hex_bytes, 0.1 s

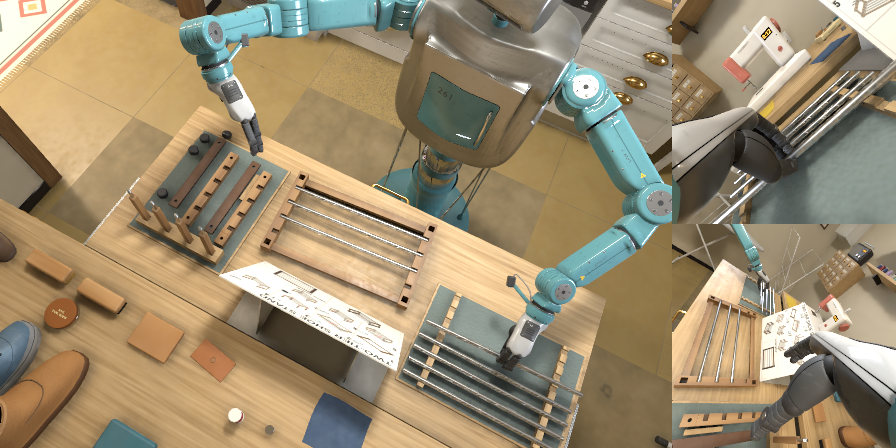R -157 919 667, 0 100 0, 53 0 -85, 96, tips 15 -12 123, 21 106 124, 4 106 125. L 475 1207 223, -12 96 -25, 44 28 86, 7, tips 15 -35 124, 21 -57 125, 4 -58 125. Base. Camera 1271, 5 90 43, 100 -5 0

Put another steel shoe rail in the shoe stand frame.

8008008008008008000008008008008008008008008008008E880E7DE8007FA7F0FFF800800800800800800800800800800800800
